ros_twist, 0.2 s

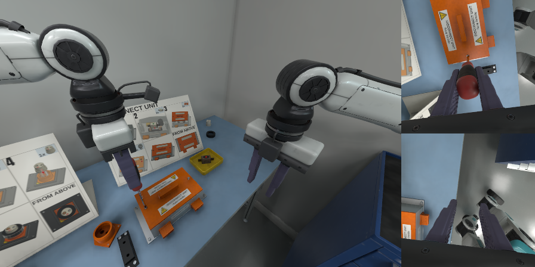R 349 -201 1028, 0 0 -100, -85 -53 0, 42. L 387 125 1067, 0 2 -100, -88 -47 -1, 29. Base. Camera 157 -12 1340, 82 -12 -57, -14 -99 0

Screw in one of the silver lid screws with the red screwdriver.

right_twist: {linear: {x: 0.000, y: 0.000, z: 0.000}, angular: {x: 0.00, y: 0.00, z: 0.00}}
right_gripper: {position: 0.042}
left_twist: {linear: {x: 0.000, y: 0.000, z: 0.000}, angular: {x: 0.00, y: 0.01, z: -2.07}}
left_gripper: {position: 0.000}
cmd_vel: {linear: {x: 0.000, y: 0.000}, angular: {z: 0.00}}
